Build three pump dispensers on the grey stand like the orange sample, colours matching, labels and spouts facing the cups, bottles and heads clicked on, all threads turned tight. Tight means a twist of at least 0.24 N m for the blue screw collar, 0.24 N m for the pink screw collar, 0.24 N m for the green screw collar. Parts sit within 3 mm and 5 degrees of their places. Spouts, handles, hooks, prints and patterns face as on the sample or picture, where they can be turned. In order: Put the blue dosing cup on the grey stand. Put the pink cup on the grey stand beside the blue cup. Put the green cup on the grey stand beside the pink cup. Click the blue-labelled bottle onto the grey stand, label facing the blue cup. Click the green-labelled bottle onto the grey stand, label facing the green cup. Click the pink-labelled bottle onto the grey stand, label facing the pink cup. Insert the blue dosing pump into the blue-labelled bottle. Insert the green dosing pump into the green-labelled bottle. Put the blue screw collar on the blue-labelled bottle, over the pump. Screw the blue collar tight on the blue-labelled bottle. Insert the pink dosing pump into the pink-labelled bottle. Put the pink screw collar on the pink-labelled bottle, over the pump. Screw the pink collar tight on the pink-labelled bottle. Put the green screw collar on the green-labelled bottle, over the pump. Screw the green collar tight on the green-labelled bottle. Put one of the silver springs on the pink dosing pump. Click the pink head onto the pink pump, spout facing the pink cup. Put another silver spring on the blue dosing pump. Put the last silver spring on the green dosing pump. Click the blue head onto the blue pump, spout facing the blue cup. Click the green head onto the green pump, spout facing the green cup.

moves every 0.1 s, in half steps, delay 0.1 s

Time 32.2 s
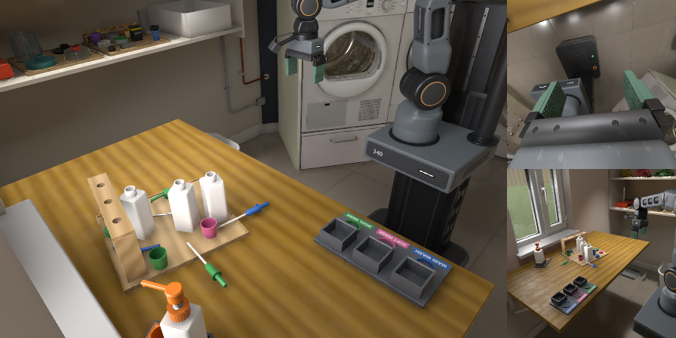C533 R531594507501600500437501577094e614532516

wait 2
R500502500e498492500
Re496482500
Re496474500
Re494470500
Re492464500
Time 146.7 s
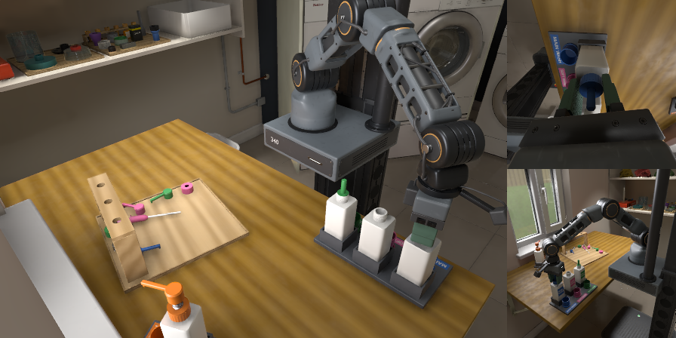C533 R574628377500600501444501417034e554543450

hold
hold
hold
hold
R502500498500512500500
R502500498500518500500
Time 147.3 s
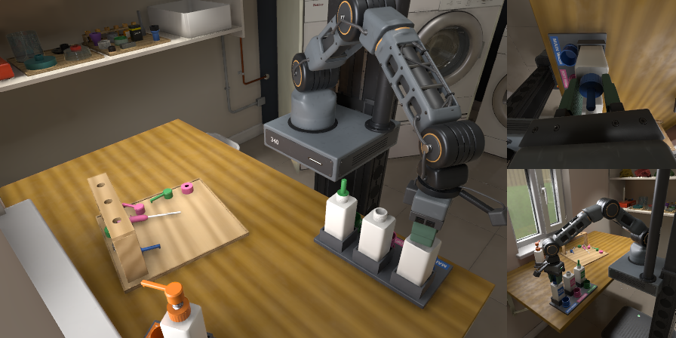C533 R574628377500600501441501419034e554542450

hold
R502500498500510498500
hold
hold
R502500498500496500500
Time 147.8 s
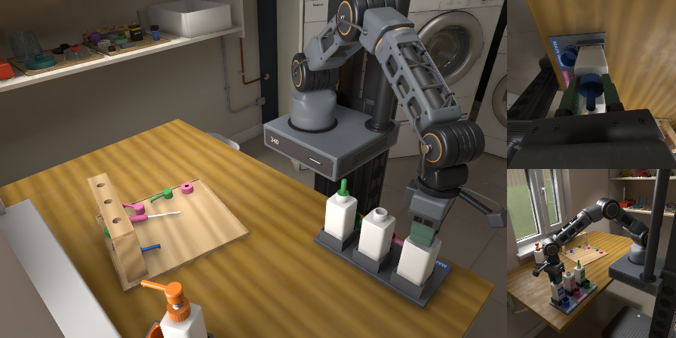C533 R574628377500600501436501423034e554543450

R502500498500490500500
R502508498500490498500
R500518500
R502526500
R502534498
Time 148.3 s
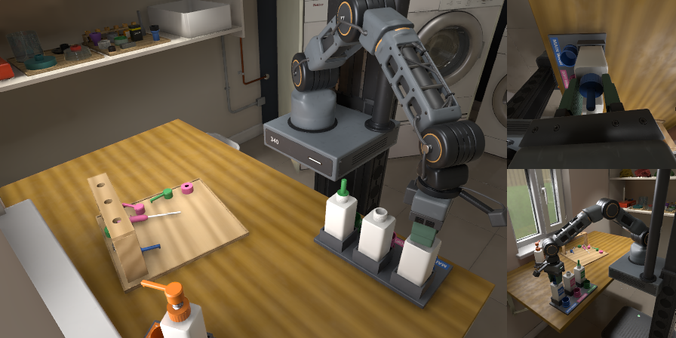C533 R574628377500600501440501420034e554543450

hold
hold
hold
R502522498
R502510498500500500510
R502508498
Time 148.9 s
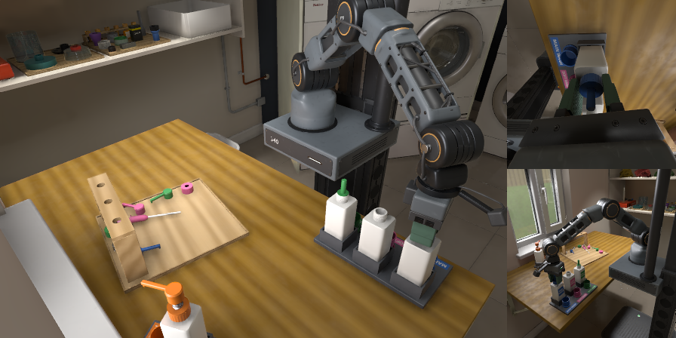C533 R574628377501600501440501420034e554543450

hold
R502506498
R500498500500500500500
hold
hold
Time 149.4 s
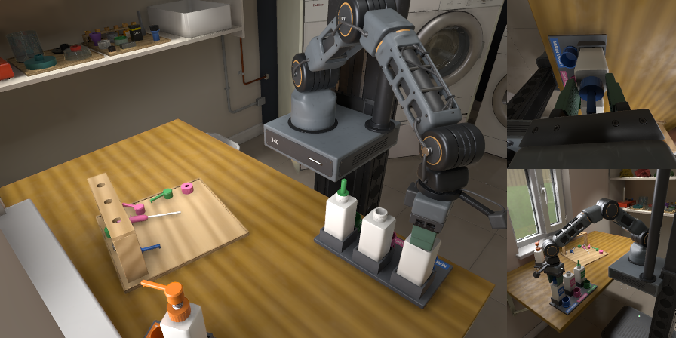C533 R574629376501600501440501420044e554543450

hold
R500478500
R498454500
R494440502
R484444507
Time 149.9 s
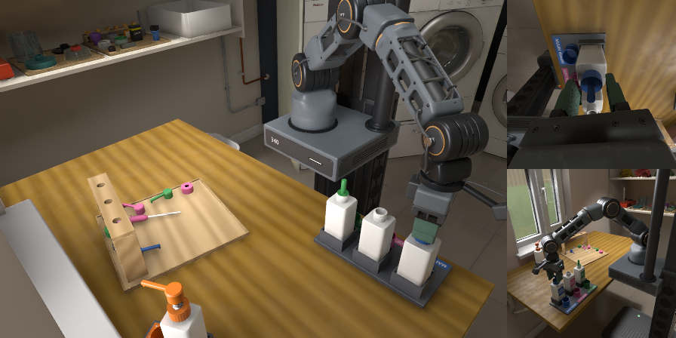C533 R574623376501600501440501420044e554541451

R457466518500504500500
R428490530500510500500
R400512541500522500500
R387526546502534500500
R381534550502548500500
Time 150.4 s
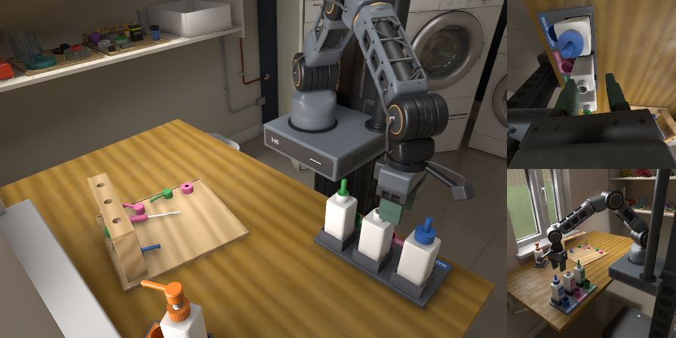C533 R557618383501600501432501427044e547533458

R381534550500556500500
R379534550500560502500
R379534548500560502500
R381534548502560500500
R381534550500560500500
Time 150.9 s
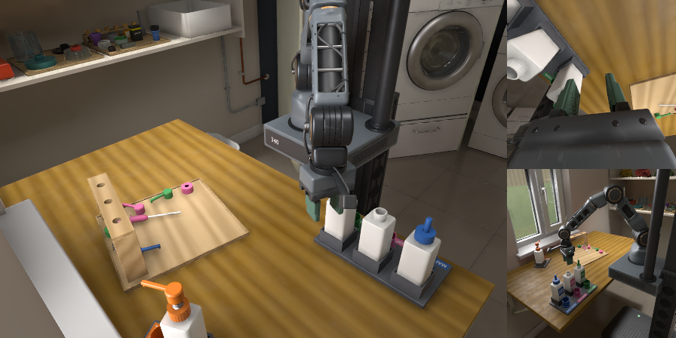C533 R526627396501600500405501470044e534528463

R381534550500560502500
R381534548500560502500
R381534548502560500500
R379534550502560500500
R379534550500560502500
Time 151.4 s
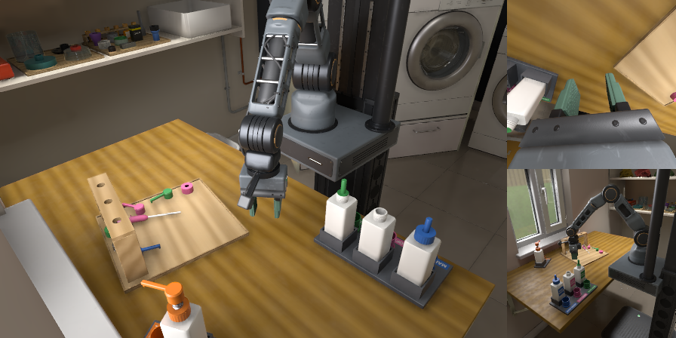C533 R496636408502600501403501523044e521529465

R379534548500560502477
R381534548500560502500
R381534548500560502500
R381534548500560500500
R379534548500558500500
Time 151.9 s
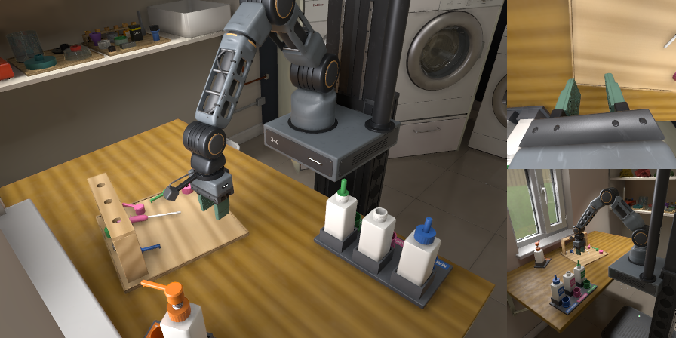C533 R465645421501600500429501570038e504535467

R379534548502558502500
R381534548502554502500
R383534546500544502500
R389532544500532500500
R412524535500518500500
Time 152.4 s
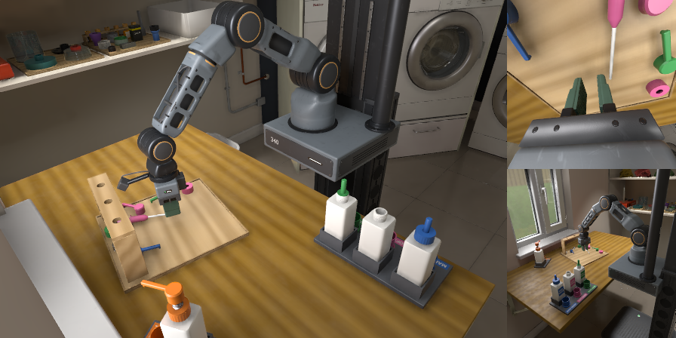C533 R434654433501600500468500595021e486547470

R439518523
R469508510500500502500
hold
hold
R500500498
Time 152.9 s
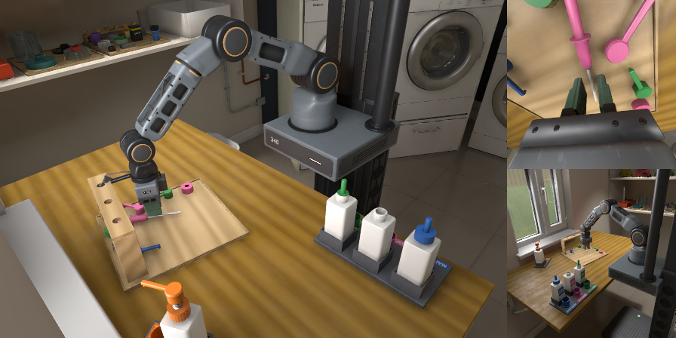C533 R423657437501600500473500596021e479555473

R498502498
R500512498
R500524498500500500494
R500528498
R500524500
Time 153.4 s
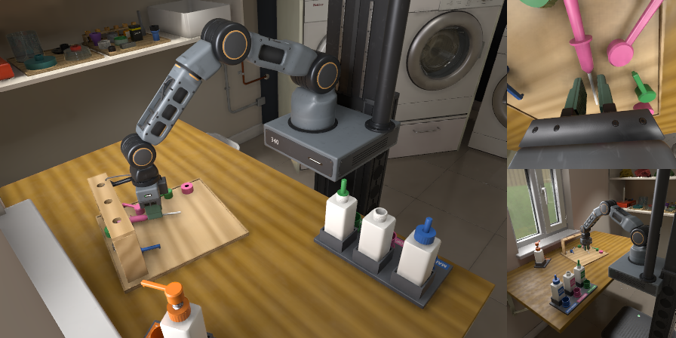C533 R423660437501600500473500596021e478557472

R500514500
hold
R500500500500500500495
hold
R500500500500500500497
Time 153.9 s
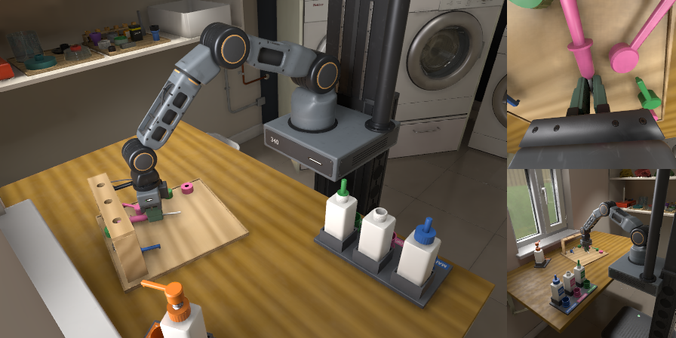C533 R423663437501600500473500596010e477559472

R500500500
R500500500500500500497
hold
hold
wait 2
R512484495500504500504
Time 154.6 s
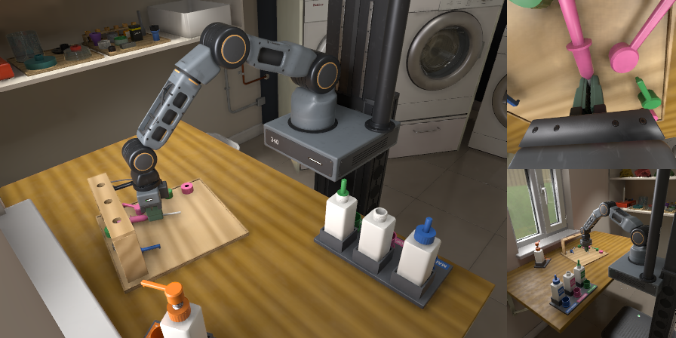C533 R423663437501600500473500596004e477559472

R525470487500512500500
R543470478500532500500
R557484475500556500500
R568498470500574500500
R574504470500578500500
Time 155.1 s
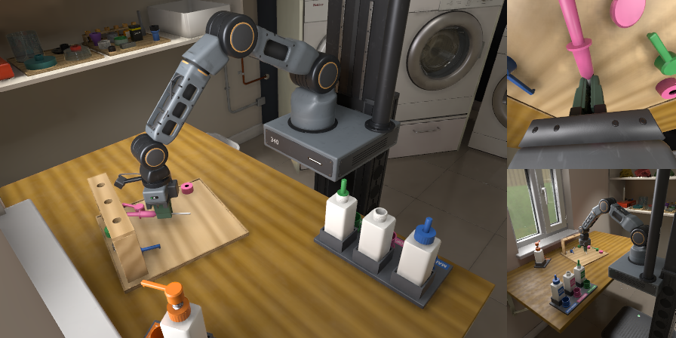C533 R433658432501600500502500600004e482553470

R564508473500562500500
R549506481498540498500
R527504489498520498500
R508502496500508500500
hold
